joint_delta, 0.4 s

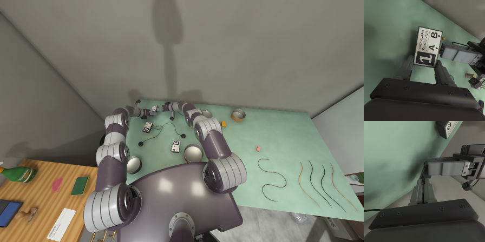R joints -2 86 26 19 86 49 -74, 681 -2 63, 44 77 -47, -42 64 65, 8. L joints 0 94 -8 48 63 44 112, 665 55 39, 29 -62 -73, -44 -76 47, 54. Torso joints 878. Base. Camera 14 -18 844, 54 -15 -83, -26 -97 0

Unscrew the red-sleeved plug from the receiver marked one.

R500503494503499500511515 L500498501502502499497490 B500500500
